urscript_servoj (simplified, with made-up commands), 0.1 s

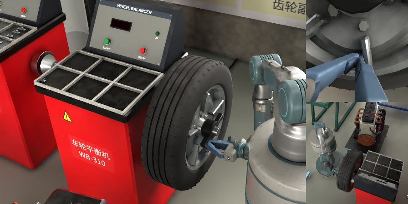R joints 55 105 91 126 89 -14, 456 -257 475, 98 1 -18, 1 -100 1, 0. Torso joints 107. Camera -184 1063 1833, 45 -66 -61, -85 -52 -7
servoj([0.9591, 1.8295, 1.5961, 2.1994, 1.5555, -0.2385])
rq_move(255)
set_torso([0.107])

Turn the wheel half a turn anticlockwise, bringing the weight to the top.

servoj([1.0035, 1.7955, 1.5757, 2.1616, 1.5240, -0.1965])
